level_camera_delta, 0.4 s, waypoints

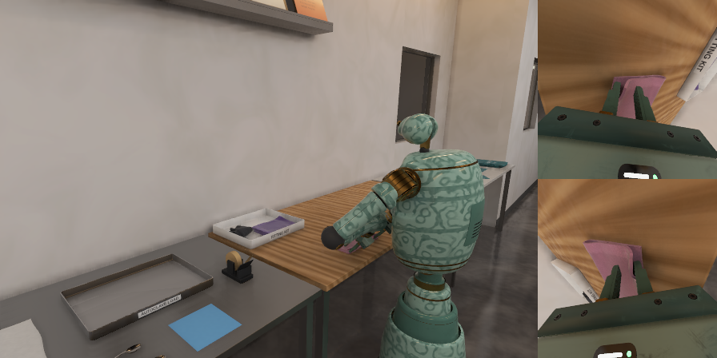R 544 674 1665, -54 78 33, 55 62 -55, 24. L 379 677 1506, -44 79 43, -56 -62 56, 25. Base. Camera 706, 0 22 98, 100 1 0

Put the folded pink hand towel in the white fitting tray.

R500499499500500500499 L501499499500500500499 B500500500
